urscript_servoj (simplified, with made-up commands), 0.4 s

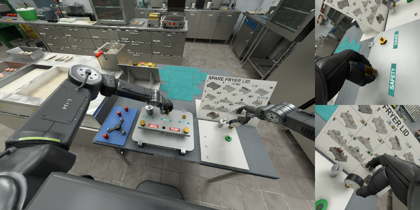R joints 87 72 -108 94 64 -36 37, 553 -402 930, 0 0 -100, 100 1 0, 61, tips 12 3 104, 20 76 105, 5 76 105, -8 33 56, -18 33 50. L joints 91 22 -125 86 64 -22 41, 563 25 876, 1 1 -100, -70 72 0, 19, tips 14 -24 104, 19 -56 105, 6 -56 105, -8 -34 53, -18 -33 48. Torso joints 771. Base. Camera 131 12 1438, 64 12 -76, 18 -98 0
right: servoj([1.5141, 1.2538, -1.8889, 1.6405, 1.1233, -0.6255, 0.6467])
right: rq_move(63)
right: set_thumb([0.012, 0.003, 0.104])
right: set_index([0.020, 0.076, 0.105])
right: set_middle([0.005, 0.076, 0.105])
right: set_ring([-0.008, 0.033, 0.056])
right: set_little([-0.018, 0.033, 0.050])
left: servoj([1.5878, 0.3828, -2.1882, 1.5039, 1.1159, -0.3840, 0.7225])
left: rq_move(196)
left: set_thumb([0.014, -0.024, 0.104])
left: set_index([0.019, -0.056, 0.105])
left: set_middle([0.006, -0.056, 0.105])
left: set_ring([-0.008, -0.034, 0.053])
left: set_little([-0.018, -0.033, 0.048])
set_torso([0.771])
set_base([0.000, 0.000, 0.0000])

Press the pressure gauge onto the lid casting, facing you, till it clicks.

right: servoj([1.5168, 1.2557, -1.8879, 1.6434, 1.1245, -0.6288, 0.6456])
right: set_thumb([0.012, 0.002, 0.104])
left: servoj([1.5643, 0.3990, -2.1495, 1.4432, 1.5324, -0.3482, 0.1398])
left: rq_move(244)
left: set_thumb([0.016, -0.056, 0.089])
left: set_index([0.017, -0.036, 0.099])
left: set_middle([0.004, -0.037, 0.097])
left: set_ring([-0.008, -0.034, 0.051])
left: set_little([-0.018, -0.034, 0.044])
set_torso([0.770])
